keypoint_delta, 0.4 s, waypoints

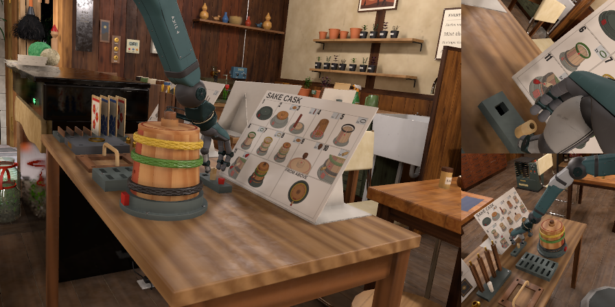R -21 269 1108, 3 100 3, 67 -4 74, 33, tips 15 23 124, 21 71 126, 4 71 125. Base. Camera 323, 2 20 98, 100 -9 0

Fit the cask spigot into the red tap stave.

R499511499498501499504499505t500499500i500500500m500501500
